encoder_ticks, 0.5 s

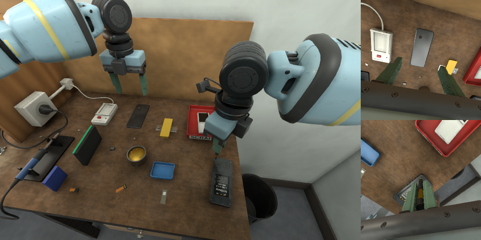R joints 131 23 -89 103 96 -92 -157, 485 -55 80, 0 1 -100, 84 -54 -1, 12. L joints 136 30 -93 69 98 -95 39, 641 226 117, 0 0 -100, 1 -100 0, 76. Torso joints 267. Base. Head 8 45. Camera 236 11 410, 70 10 -71, 14 -99 0
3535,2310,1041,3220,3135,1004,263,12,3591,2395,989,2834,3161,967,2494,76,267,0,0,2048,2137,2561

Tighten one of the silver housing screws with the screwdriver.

3551,2312,1012,3224,3143,1026,910,0,3589,2394,988,2832,3160,968,2494,76,268,0,0,2048,2137,2561
